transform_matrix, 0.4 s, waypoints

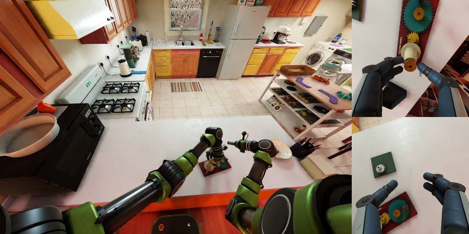R 547 -449 1070, 56 -11 -82, -21 -98 -2, 54, tips 0 -36 146, 12 35 147, -12 35 147. L 446 -261 1039, 1 0 -100, -95 -32 -1, 29, tips 0 24 145, 12 -23 146, -12 -22 146. Base. Camera 130 7 1808, 69 -5 -72, -6 -100 1
right matrix: 0.799 -0.214 0.563 0.547 -0.187 -0.977 -0.105 -0.449 0.572 -0.021 -0.820 1.070; gripper: 0.054; thumb: 0.000 -0.036 0.146; index: 0.012 0.035 0.147; middle: -0.012 0.035 0.147
left matrix: 0.322 -0.947 0.013 0.446 -0.947 -0.322 -0.003 -0.261 0.007 -0.012 -1.000 1.039; gripper: 0.029; thumb: 0.000 0.024 0.145; index: 0.012 -0.023 0.146; middle: -0.012 -0.022 0.146
base: 0.000 0.000 0.000

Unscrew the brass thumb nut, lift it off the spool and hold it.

right matrix: 0.799 -0.214 0.562 0.547 -0.187 -0.977 -0.105 -0.449 0.571 -0.021 -0.820 1.070; gripper: 0.055
left matrix: -0.069 -0.998 0.001 0.445 -0.998 0.069 0.002 -0.261 -0.002 -0.001 -1.000 1.041; gripper: 0.031; index: 0.012 -0.024 0.147; middle: -0.012 -0.024 0.147
